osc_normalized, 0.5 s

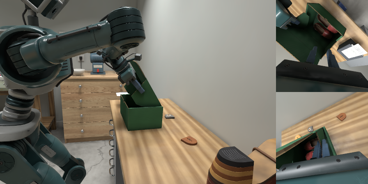R 453 -107 190, 65 -3 -76, -23 -96 -16, 5. L 422 77 258, 48 -29 -83, -19 89 -42, 33. Base. Camera 176 -849 387, 32 91 -25, 95 -32 3

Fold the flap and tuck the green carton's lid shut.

[0.000, 0.000, 0.000, 0.000, 0.000, 0.000, 0.87, -0.116, -0.156, 0.168, -0.410, 0.290, 0.231, 0.39, 0.000, 0.000, 0.000]
